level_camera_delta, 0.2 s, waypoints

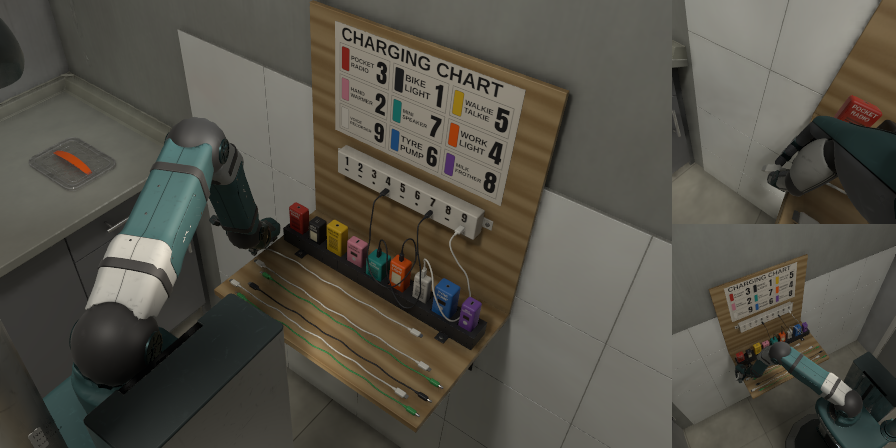R -192 1145 1174, -27 94 21, 60 -1 80, 3, tips 15 33 125, 16 58 126, 6 43 74. Base. Camera 1989, 0 67 74, 100 0 0

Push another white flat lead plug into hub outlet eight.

R500500500500500500497t500505498i500496498m500500499 B500500500
